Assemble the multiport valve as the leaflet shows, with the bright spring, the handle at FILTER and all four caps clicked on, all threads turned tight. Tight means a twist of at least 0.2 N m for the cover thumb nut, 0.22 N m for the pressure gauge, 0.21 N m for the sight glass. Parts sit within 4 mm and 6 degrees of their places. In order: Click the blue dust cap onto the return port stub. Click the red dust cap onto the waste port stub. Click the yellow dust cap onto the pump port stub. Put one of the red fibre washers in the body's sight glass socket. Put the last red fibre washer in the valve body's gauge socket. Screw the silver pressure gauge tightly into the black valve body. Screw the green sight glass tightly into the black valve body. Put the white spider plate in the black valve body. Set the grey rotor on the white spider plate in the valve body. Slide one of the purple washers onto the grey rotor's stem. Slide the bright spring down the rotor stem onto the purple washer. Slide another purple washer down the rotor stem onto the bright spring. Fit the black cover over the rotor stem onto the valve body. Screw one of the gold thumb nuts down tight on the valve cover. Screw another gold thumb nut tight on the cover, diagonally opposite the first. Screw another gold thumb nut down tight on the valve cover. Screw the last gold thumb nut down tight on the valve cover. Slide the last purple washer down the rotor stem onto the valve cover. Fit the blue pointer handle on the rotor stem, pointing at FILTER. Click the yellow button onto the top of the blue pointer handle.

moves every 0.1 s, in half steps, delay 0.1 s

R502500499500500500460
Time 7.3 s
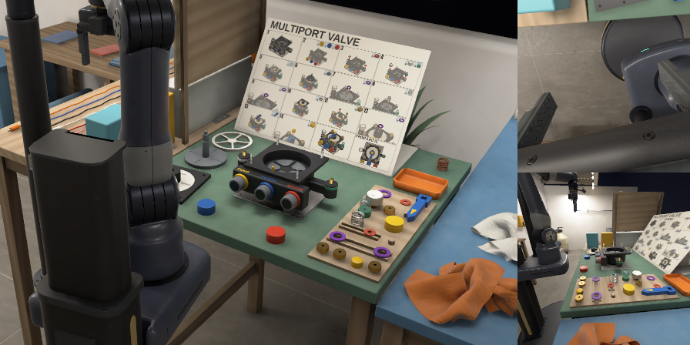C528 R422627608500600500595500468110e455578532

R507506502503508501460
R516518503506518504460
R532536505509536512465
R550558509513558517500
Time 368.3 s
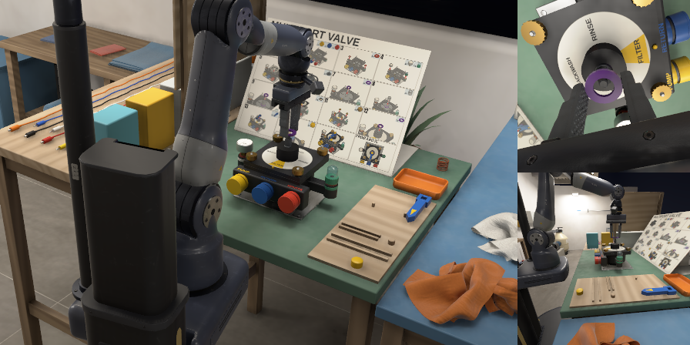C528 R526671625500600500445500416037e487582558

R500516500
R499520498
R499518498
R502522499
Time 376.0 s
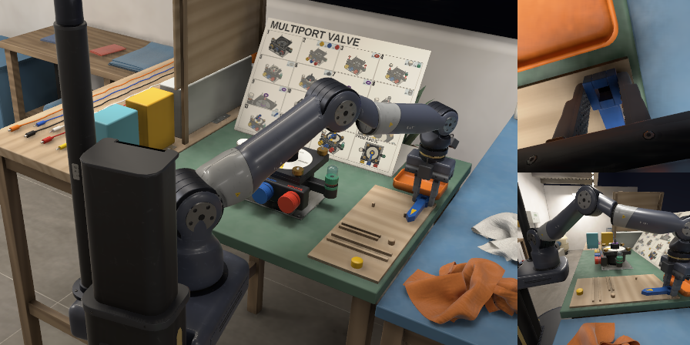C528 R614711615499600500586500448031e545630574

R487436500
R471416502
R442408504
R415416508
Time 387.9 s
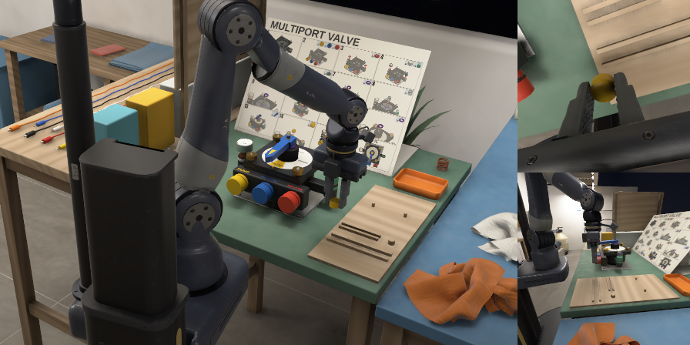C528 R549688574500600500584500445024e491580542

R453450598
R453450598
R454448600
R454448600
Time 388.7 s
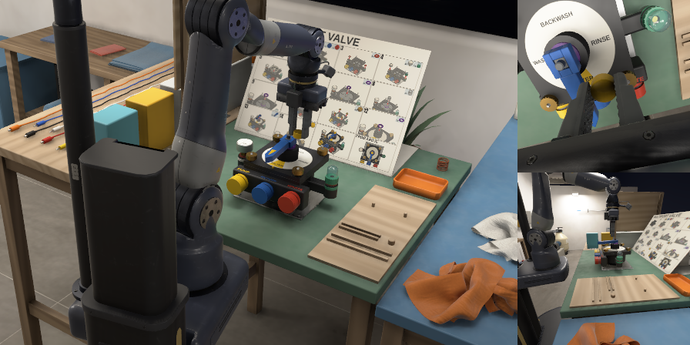C528 R530667616500600500584500445024e485580550

R479502548
R488518526
R495522510
R500518500500500500500
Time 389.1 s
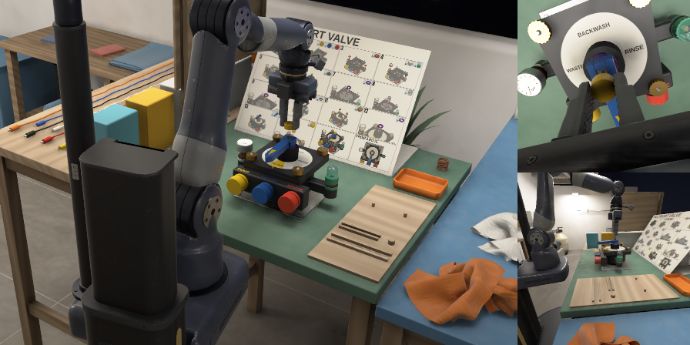C528 R526668625500600500584500445024e486582557

R501510497
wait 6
R501500497
hold
hold
hold
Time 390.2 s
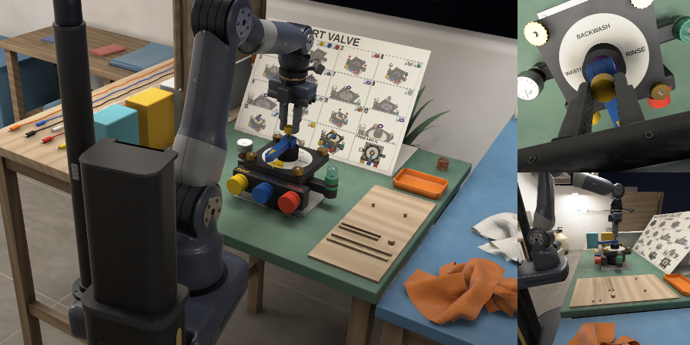C528 R526670625500600500584500445024e487582557

R499506498
R499514498
R500518500
R500516500
hold
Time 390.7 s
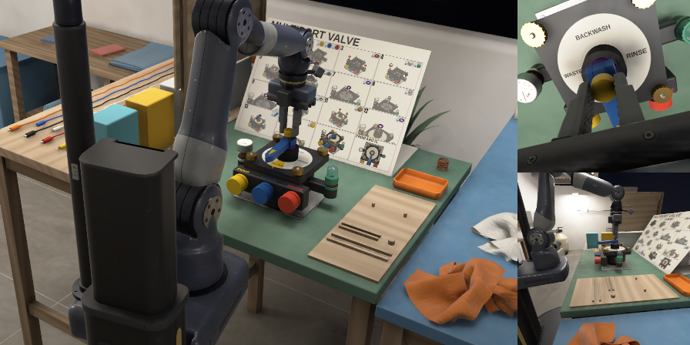C528 R526672625500600500584500445024e487582558

hold
hold
R499504498
R499510498
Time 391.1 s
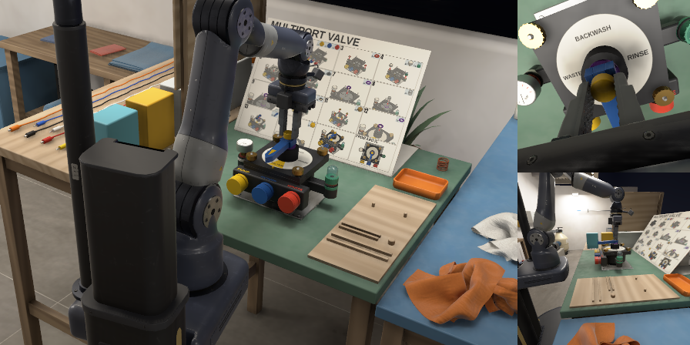C528 R526674625500600500584500445024e488582559

R499512498
R499516498
R500516500
hold
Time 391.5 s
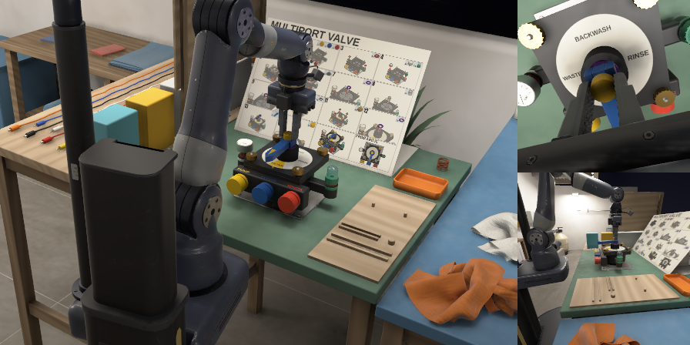C528 R526674625500600500584500445024e488582559

hold
R499510498
R499504498
R499496498
R499492498
R499490498
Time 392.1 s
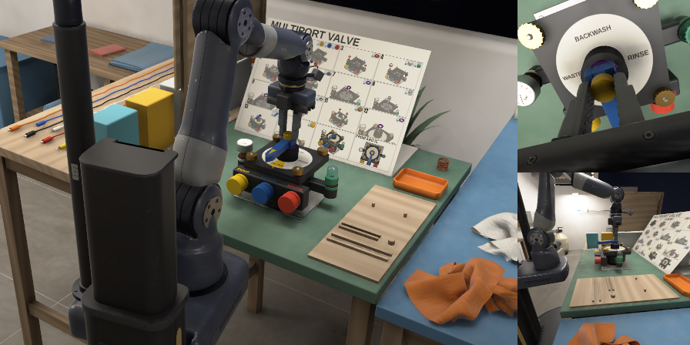C528 R526674625500600500584500445024e488582559

hold
hold
R501496497
R501500497
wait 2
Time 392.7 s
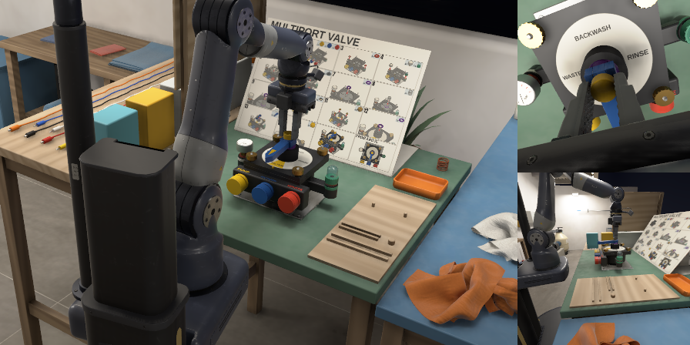C528 R526674625500600500584500445024e488582558

hold
R499498498500500500523
hold
hold
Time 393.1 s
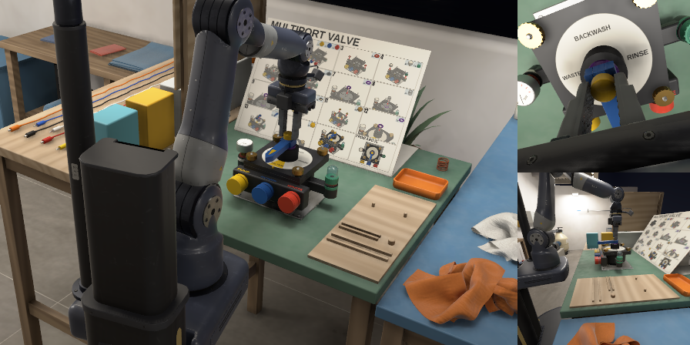C528 R526674625500600500584500445030e488582558

R500500500
hold
hold
R499490498
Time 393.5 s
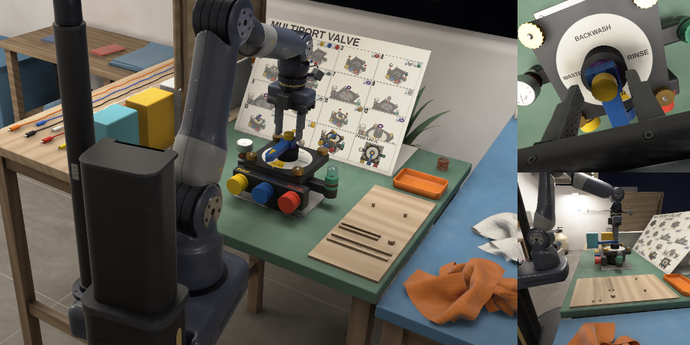C528 R526674625500600500584500445047e488582559

R499472498
R501446497
R501420497
R501412497
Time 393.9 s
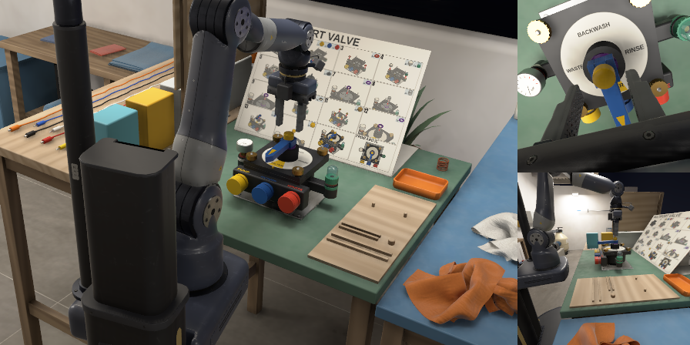C528 R526665625500600500584500445047e486582557

R500416500
R500436500
R499456498
R501476497
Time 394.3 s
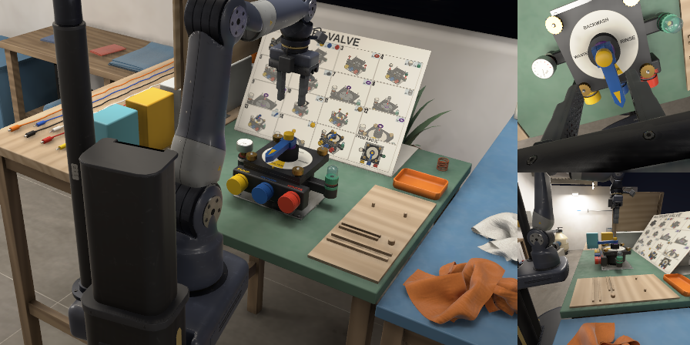C528 R526649625500600500584500445047e484580553

hold
hold
R500500500
hold
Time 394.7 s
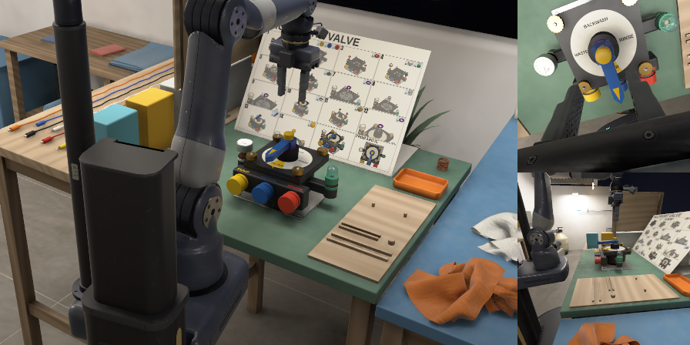C528 R526648625500600500584500445047e484580553

hold
hold
hold
hold
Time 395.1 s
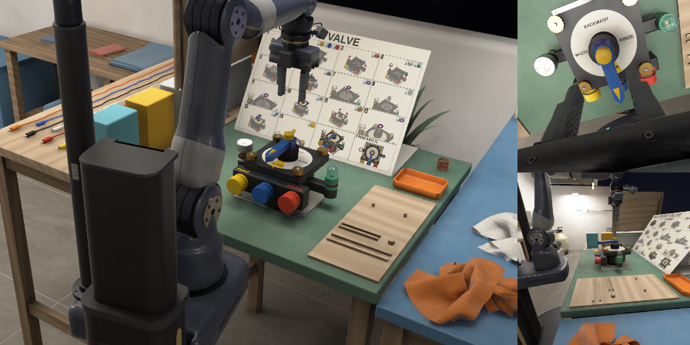C528 R526648625500600500584500445047e484580553

hold
hold
hold
hold
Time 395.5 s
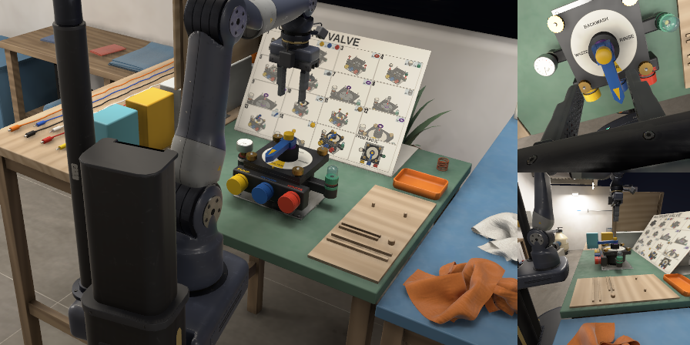C528 R526648625500600500584500445047e484580553

done
